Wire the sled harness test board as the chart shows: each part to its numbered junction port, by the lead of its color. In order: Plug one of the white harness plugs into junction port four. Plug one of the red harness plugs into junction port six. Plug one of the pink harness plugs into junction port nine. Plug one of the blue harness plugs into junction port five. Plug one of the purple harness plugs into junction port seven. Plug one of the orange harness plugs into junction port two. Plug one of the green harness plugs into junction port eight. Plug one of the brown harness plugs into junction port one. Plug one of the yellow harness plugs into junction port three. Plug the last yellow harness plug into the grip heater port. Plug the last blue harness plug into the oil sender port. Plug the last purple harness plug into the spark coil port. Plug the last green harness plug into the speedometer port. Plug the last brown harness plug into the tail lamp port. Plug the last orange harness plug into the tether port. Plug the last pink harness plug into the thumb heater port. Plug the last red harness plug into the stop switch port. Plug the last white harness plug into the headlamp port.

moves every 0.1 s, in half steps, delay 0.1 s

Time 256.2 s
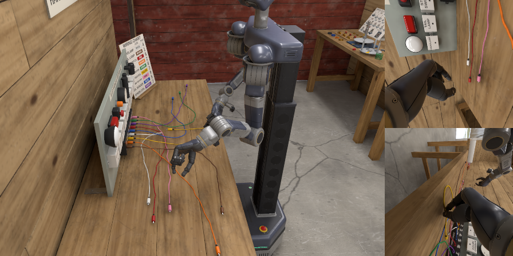C531 R517719619426565482524500403000t516540626i518552626m506545562r490543556l478542551e593660710 L484686481471564429593500462012t515473625i515434625m506456575r490460566l479460559e567690552

hold
R503500500
hold
hold
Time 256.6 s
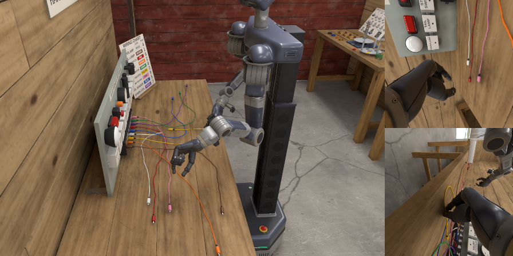C531 R518720619426565482524500403000t516540626i518552626m506545562r490543556l478542551e593660710 L485686481471564429593500462012t515473625i515434625m506456575r490460566l479460559e567690552

R512498484500496500500
R522498469500492500500
R527498465500490500500
R526498467500490500500r499500500
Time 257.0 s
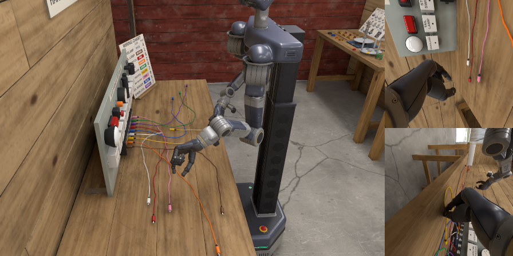C531 R521719613427565478529500404000t516540626i518552626m506545562r490543556l478542551e594662707 L485686481471564429593500462012t515473625i515434625m506456575r490460566l479460559e567690552

R517496480t500508496i500494497m500500503r499499502l500499501
R506498495t499497498i498505499m500499506r500498507l501498505
Rt499489499i497514500m500499510r500498506l500499506
Rt499487499i498514499m500499508l501498507
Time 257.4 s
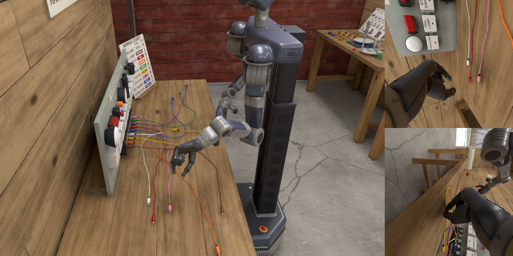C531 R523719611427565476531500405000t515537624i516557625m506544568r490541561l478540555e595662705 L485686481471564429593500462012t515473625i515434625m506456575r490460566l479460559e567690552

Rt499489500i498511500m500499504r500500502
Rt500495500i500504500m500500502r500500502
Rt500499500r500500502
Ri500499500r500500502
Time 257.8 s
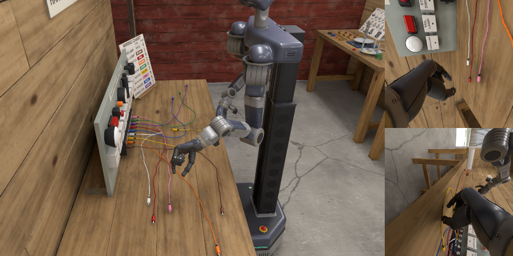C531 R523719611427565476531500405014t515526624i515567625m506543573r490540564l479539559e595662706 L485686481471564429593500462012t515473625i515434625m506456575r490460566l479460559e567690552

Rt500501500m500500501r500500502
hold
hold
hold
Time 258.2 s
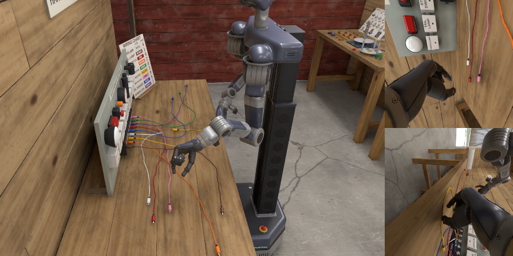C531 R523719611427565476531500405013t515527624i515567625m506543574r490540566l479539559e595662706 L485686481471564429593500462012t515473625i515434625m506456575r490460566l479460559e567690552

R500472500499504502500
R497446500499508502500
R487438501500510500500
R473442500500510500500
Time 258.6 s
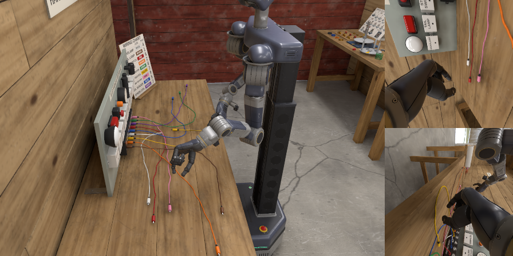C531 R522710611426564480526500404013t515527624i515567625m506543574r490540566l479539559e603661701 L485686481471564429593500462012t515473625i515434625m506456575r490460566l479460559e567690552

R446456504500512500500e511532446
R422472506500512500500e484556442
R407482508500512500500e459566444
R401486509500512500500e444566444
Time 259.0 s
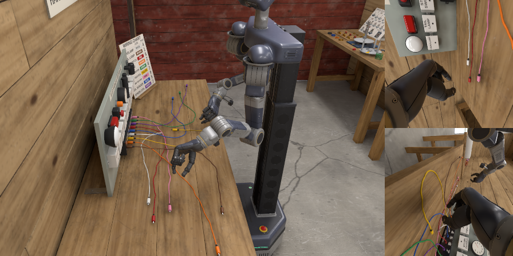C531 R506703612424564487518500402013t515527624i515567625m506543574r490540566l479539559e600671689 L485686481471564429593500462012t515473625i515434625m506456575r490460566l479460559e567690552

R401488509500512500500e437562441
R403490510500512500500
R408494509500512500500
R417502507500512500500
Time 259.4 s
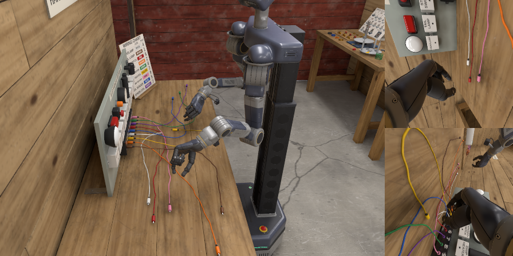C531 R484701614424564493509500400013t515527624i515567625m506543574r490540566l479539559e585684676 L484686481471564429593500462012t515473625i515434625m506456575r490460566l479460559e567690552

R442520506500512500500
R466536503500512500500
R486544502499510502500
R499544502499508502500
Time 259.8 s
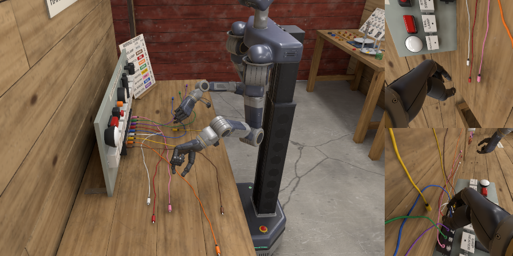C531 R474708615424565500500500400013t515527624i515567625m506543574r490540566l479539559e580686672 L484686481471564429593500462012t515473625i515434625m506456575r490460566l479460559e567690552

R504530501
R503512500
hold
hold
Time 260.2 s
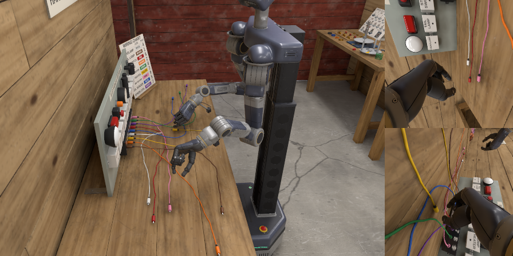C531 R474712615424565501498500400013t515527624i515567625m506543574r490540566l479539559e581686673 L484686481471564429593500462012t515473625i515434625m506456575r490460566l479460559e567690552

hold
R502500501
hold
hold
R502512501
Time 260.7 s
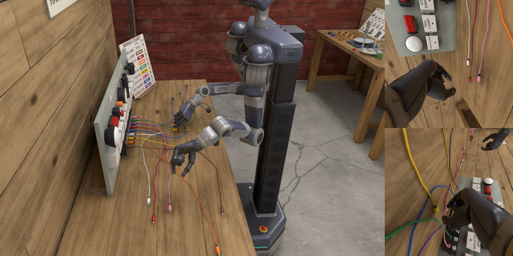C531 R474712615424565501498500400013t515527624i515567625m506543574r490540566l479539559e581686673 L484686481471564429593500462012t515473625i515434625m506456575r490460566l479460559e567690552

R503528502
R503532502
R503526502
R502520501
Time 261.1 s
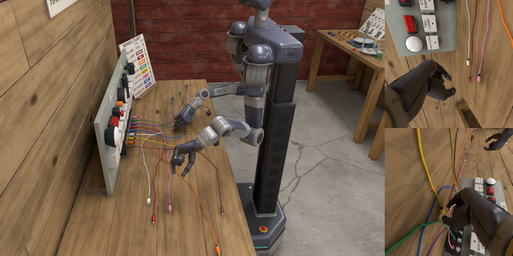C531 R475719615424564501498500400013t515527624i515567625m506543574r490540566l479539559e581685673 L484686481471564429593500462012t515473625i515434625m506456575r490460566l479460559e567690552

R503516500
hold
hold
hold
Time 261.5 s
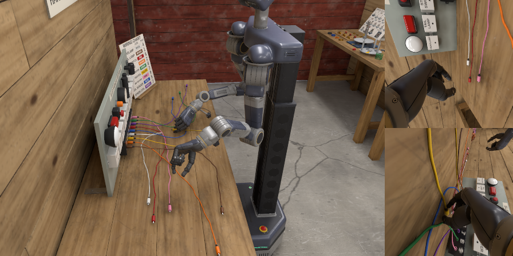C531 R475721615424564501498500400013t515527624i515567625m506543574r490540566l479539559e581685674 L484686481471564429593500462012t515473625i515434625m506456575r490460566l479460559e567690552

Rt500504500i500495500
R502500501
Rt500504500i500495500
Rt500504500i500495500
Rt500504500i500495500
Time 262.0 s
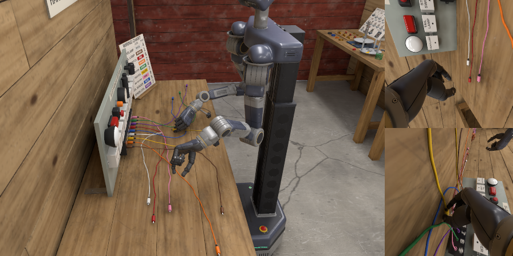C531 R475721615424564501498500400006t515532624i515561626m506543574r490540566l479539559e581685674 L484686481471564429593500462012t515473625i515434625m506456575r490460566l479460559e567690552

Rt500504500i501494500
Rt500499500
Rt501505498i501493497m500500499
Rt501512496i502487495m500500497r500500497l500501498
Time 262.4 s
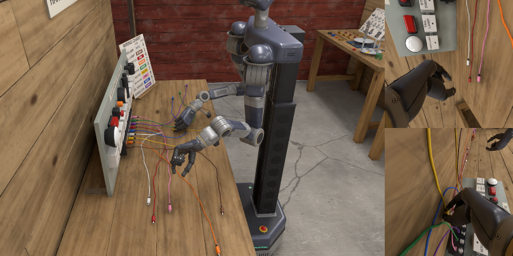C531 R475721615424564501498500400004t515532624i516558626m506543574r490540566l479539559e581685674 L484686481471564429593500462012t515473625i515434625m506456575r490460566l479460559e567690552

Rt502518494i503485493l501500497
Rt502512497i502490497m500500497r500500497l501501497
Rt501507498i501494498m500500497r500500497l501501497
Rt501507498i501493498m500500497
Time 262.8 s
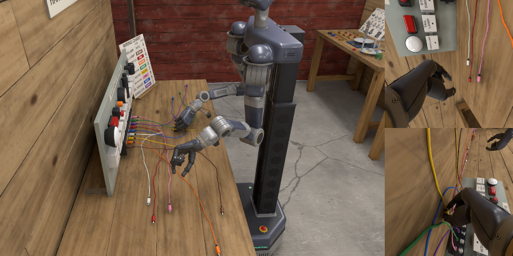C531 R475721615424564501498500400002t515534624i516558625m506544570r490540562l479540556e581685674 L484686481471564429593500462012t515473625i515434625m506456575r490460566l479460559e567690552

Rt501509497i501491497m500500497r500500497l500500498
Rt501507498i501494498m500500497r500501497l500500498
Rm500500497l500500498
Rm500500497r500501498l500501498
